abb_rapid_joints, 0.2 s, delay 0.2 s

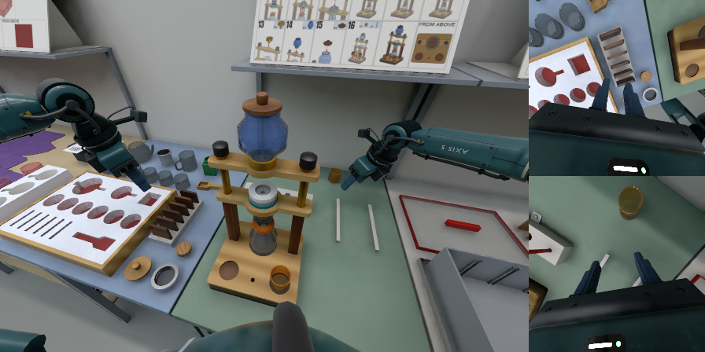R joints 95 39 -108 74 -80 58 -3, 613 -221 864, 26 20 -94, 58 -81 -1, 60. L joints 109 73 -103 108 -81 82 -8, 442 340 962, 15 -14 -98, -67 -74 0, 25. Torso joints 336. Base. Head 6 39. Camera 114 9 1275, 77 8 -63, 10 -99 0
T_ROB_R: MoveAbsJ [94.8,38.7,-107.8,73.6,-80.3,57.7,-2.8], vmax, fine, tool0;
T_ROB_R: g_MoveTo 59.6;
T_ROB_L: MoveAbsJ [109.4,73.5,-102.5,108.2,-81.3,82.3,-7.7], vmax, fine, tool0;
T_ROB_L: g_MoveTo 25.5;
Set_torso [335.7];
Set_base [0.0,0.0,0.0];
Set_head [6.0,39.1];

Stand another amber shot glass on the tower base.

T_ROB_R: MoveAbsJ [91.7,22.9,-106.5,48.9,-81.6,56.0,7.4], vmax, fine, tool0;
T_ROB_L: MoveAbsJ [109.4,73.5,-102.5,108.1,-81.3,82.3,-7.8], vmax, fine, tool0;
